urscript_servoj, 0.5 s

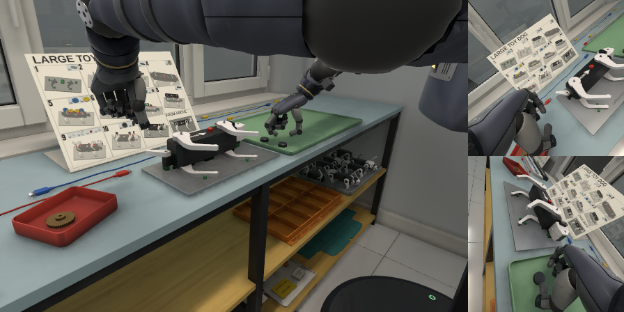R joints 71 63 -95 132 36 -60 64, 436 -181 753, 0 0 -100, 94 33 0, 20, tips 17 23 107, 17 71 108, 6 43 74, -10 40 66, -21 39 60. L joints 87 46 -85 72 106 -58 -17, 651 226 871, -11 -13 -99, -76 65 0, 12, tips 18 -28 107, 18 -66 108, 7 -43 74, -10 -40 66, -21 -39 60. Torso joints 563. Base. Camera 337 670 1024, 27 -89 -37, -96 -29 2
servoj([1.2389, 1.1073, -1.6497, 2.3083, 0.6260, -1.0393, 1.1122]) # right
rq_move(203) # right
set_thumb([0.017, 0.023, 0.107]) # right
set_index([0.017, 0.071, 0.108]) # right
set_middle([0.006, 0.043, 0.074]) # right
set_ring([-0.010, 0.040, 0.066]) # right
set_little([-0.021, 0.039, 0.060]) # right
servoj([1.5119, 0.7979, -1.4784, 1.2530, 1.8541, -1.0198, -0.2925]) # left
rq_move(224) # left
set_thumb([0.018, -0.028, 0.107]) # left
set_index([0.018, -0.066, 0.108]) # left
set_middle([0.007, -0.043, 0.074]) # left
set_ring([-0.010, -0.040, 0.066]) # left
set_little([-0.021, -0.039, 0.060]) # left
set_torso([0.563])
set_base([0.000, 0.000, 0.0000])

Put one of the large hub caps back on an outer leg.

servoj([1.1721, 1.0899, -1.6664, 2.2651, 0.5425, -0.9986, 1.1348]) # right
rq_move(202) # right
set_index([0.016, 0.071, 0.108]) # right
set_ring([-0.010, 0.040, 0.065]) # right
set_index([0.017, -0.066, 0.108]) # left
set_middle([0.007, -0.043, 0.075]) # left
set_little([-0.021, -0.039, 0.059]) # left
set_base([0.000, 0.000, 0.0001])
